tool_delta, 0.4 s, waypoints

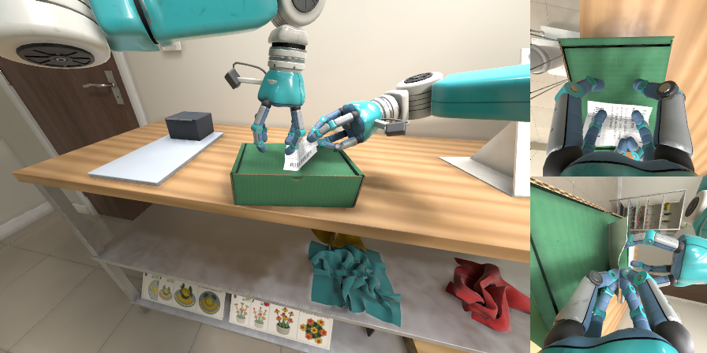R 102 129 352, -92 37 -11, -33 -61 72, 0, tips 0 -6 123, 7 0 124, 0 6 124, -7 0 123. L 22 131 342, -9 100 1, -67 -7 74, 56, tips 0 35 123, 34 0 123, 0 -35 123, -38 0 124. Base. Head 12 32. Camera 233, 0 53 85, 100 0 0

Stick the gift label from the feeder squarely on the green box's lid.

R493502502506505497500t500508496i487500493m500487492r510500495 L500501500500500500499t500500500i500500500m500501500r502500499 B500500500
